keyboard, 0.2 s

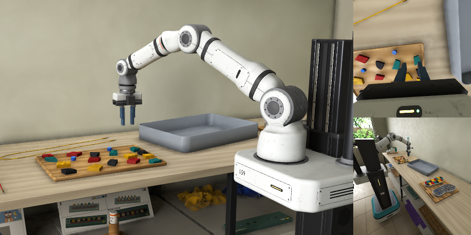R -198 367 1808, -1 100 1, 89 0 45, 30. Base. Camera 492, 0 19 98, 100 -1 0

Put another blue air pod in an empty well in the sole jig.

> a42 f16 s10
